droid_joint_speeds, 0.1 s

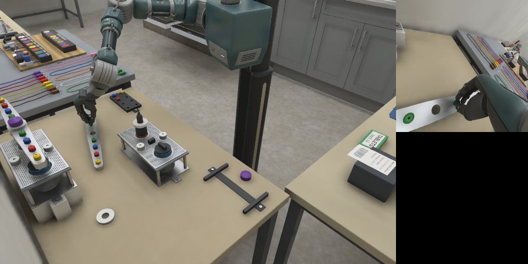R joints 100 14 -119 84 70 -82 121, 615 -43 844, -2 0 -100, 68 -73 -1, 2, tips 14 38 124, 23 55 126, 6 55 125, -10 40 63, -22 39 57. Torso joints 623. Base. Camera 666 937 1458, -36 -71 -60, -89 46 -1

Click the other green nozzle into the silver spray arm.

[-0.04, -0.02, -0.01, -0.01, -0.02, 0.01, 0.03, 1.00, 0.000, 0.000, 0.000, 0.000, 0.000, 0.000, 0.000, 0.000, 0.000, 0.000, 0.010, -0.002, 0.007, 0.011, -0.007, -0.001, 0.000, 0.000, 0.00]
